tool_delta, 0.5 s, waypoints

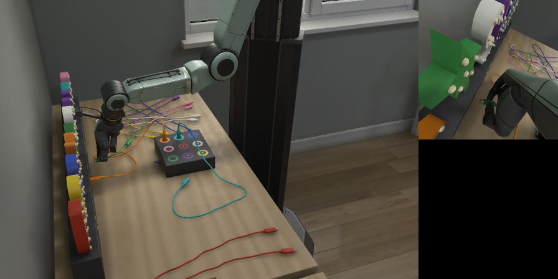R -360 792 1119, -10 92 -39, -29 35 89, 0, tips 18 42 128, 24 68 130, 8 55 75, -13 52 67. Base. Camera 840, 0 53 85, 100 1 0

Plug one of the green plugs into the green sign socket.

R510500502497503512499t503507498i501493496m500499501r500499501
